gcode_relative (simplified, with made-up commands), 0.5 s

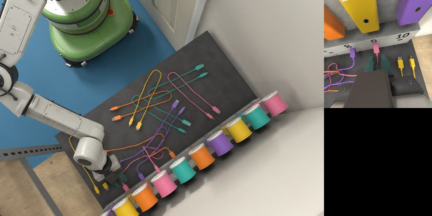R 925 -271 44, 63 -1 -78, -1 -100 0, 21. Base. Camera 877 -49 1124, -8 6 -100, 58 81 0

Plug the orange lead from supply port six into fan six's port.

G91 G1 X-24.4 Y2.0 Z25.1 A-0.3 B1.2 C-15.0 S21.3
